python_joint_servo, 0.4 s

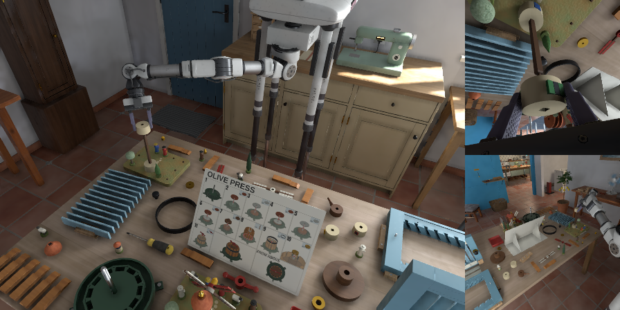R joints 25 105 114 41 96 96 74, 833 -391 250, 40 40 -83, -70 71 0, 55. Torso joints 684. Base. Camera 1595 391 972, -69 -33 -64, -45 89 2
arm.servo_j([0.435, 1.825, 1.983, 0.711, 1.668, 1.680, 1.299])
arm.gripper.move(0.055)
torso.move(0.684)
base.move(0.000, 0.000, 0.000)

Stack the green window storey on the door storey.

arm.servo_j([0.429, 1.798, 1.996, 0.740, 1.684, 1.656, 1.240])
arm.gripper.move(0.050)
